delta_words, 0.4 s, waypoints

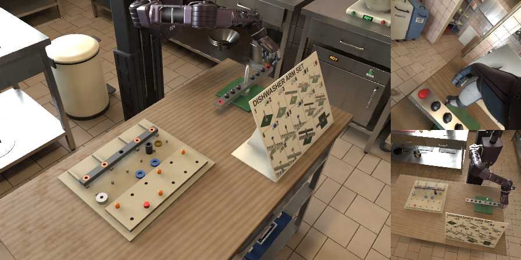R 334 791 1297, 7 100 -4, 83 -8 -55, 28, tips 12 19 104, 19 60 105, 5 60 105, -8 34 55, -18 33 50. Base. Camera 913, 1 68 73, 100 -1 0

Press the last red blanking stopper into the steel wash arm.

R left 54 down 6 near 118 tipleft 1 close 1t500500500i500500500m500501500r500500499l501500499 B500500500
